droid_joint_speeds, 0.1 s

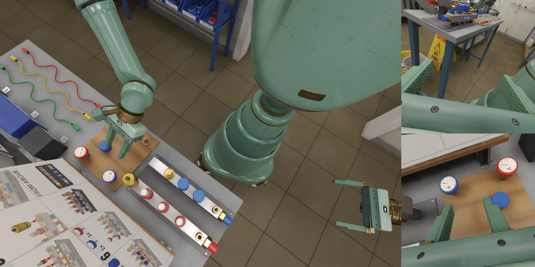R joints 31 75 -86 106 5 -56 -47, 360 -476 78, 62 -29 -73, -44 -90 -1, 49. L joints 7 30 -19 58 147 -98 92, 326 215 54, 7 -97 -21, -99 -8 6, 110. Torso joints 488. Base. Camera 485 -210 673, -38 -5 -92, -26 96 6

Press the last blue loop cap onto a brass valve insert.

[-0.09, 0.00, 0.06, -0.31, 0.14, 0.03, 0.29, 0.56, -0.01, 0.01, 0.00, 0.02, 0.00, 0.01, 0.00, 0.00, -0.002, 0.000, 0.000, 0.00]
